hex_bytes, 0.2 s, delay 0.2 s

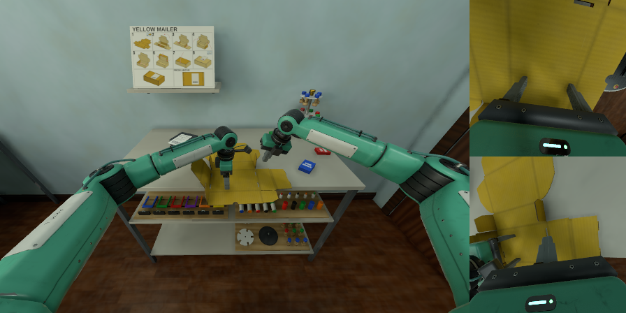R 133 402 555, -28 92 26, 96 27 5, 0. L -35 484 513, 0 100 0, 4 0 -100, 84. Base. Head 0 35. Camera 1299, 0 57 82, 100 0 0

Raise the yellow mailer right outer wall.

5C78FF7C37129D0767FF68008008008008008003C0800800800800800
